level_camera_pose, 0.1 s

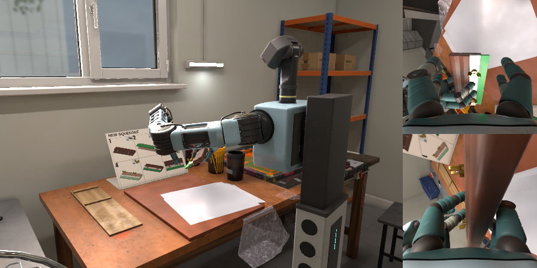R -28 403 1350, -73 67 -14, 68 73 -7, 11, tips 19 -11 129, 19 16 132, -19 16 131, -19 -11 128. L -61 357 1263, 57 82 -6, -82 57 8, 108, tips 18 62 131, 19 -62 131, -19 -62 131, -19 62 131. Base. Camera 574, 0 21 98, 100 0 0
R493601588427567486568573493011t500500500i500500500m500500500r500500500 L485589566557582494418557508108t500500500i500500500m500500500r500500500 B500500500

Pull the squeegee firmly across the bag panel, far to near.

R493601588427567486568573493000t500529481i501454463m501457467r501539469 Lr500500501 B499503497
